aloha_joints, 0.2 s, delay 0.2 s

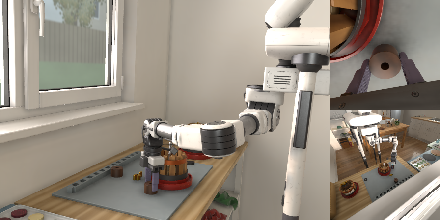R joints -82 86 99 124 98 85 88, 612 134 40, 0 0 -100, -76 65 0, 51. Torso joints 668. Base. Camera 147 1206 494, 36 -92 -14, -93 -37 5
[-1.431, 1.506, 1.723, 2.163, 1.710, 1.482, 1.530, 0.46, 0.668, 0.000, 0.000, 0.000]

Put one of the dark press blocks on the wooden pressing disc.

[-1.423, 1.603, 1.549, 2.190, 1.534, 1.570, 1.505, 0.37, 0.667, 0.000, 0.000, 0.000]
